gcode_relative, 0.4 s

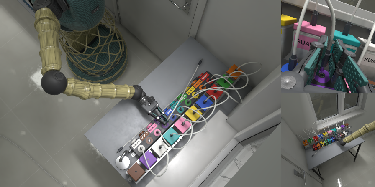R 958 -230 127, 100 -6 0, -6 -100 0, 14. Base. Camera 1115 -548 1630, -23 22 -95, 74 67 -2

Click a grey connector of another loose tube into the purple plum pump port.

G91 G1 X-0.8 Y-1.0 Z-0.3 A0.0 B0.0 C0.0 S0.1
